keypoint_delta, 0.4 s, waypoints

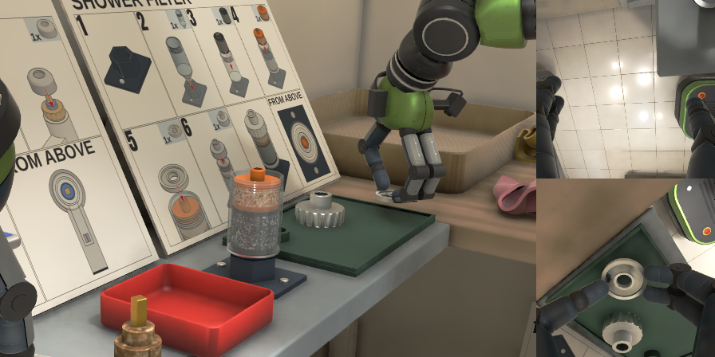R 169 288 1051, 0 100 0, 46 0 -89, 32, tips 0 -25 129, 12 25 131, -12 24 131. L -159 203 348, -17 99 -1, 65 12 75, 126, tips 0 75 145, 12 -74 147, -12 -74 147. Base. Camera 1179, 1 25 97, 100 -5 0

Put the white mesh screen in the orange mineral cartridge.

R473417464507501488493501514t500510495i500492497m500492497 L500500500 B500500500
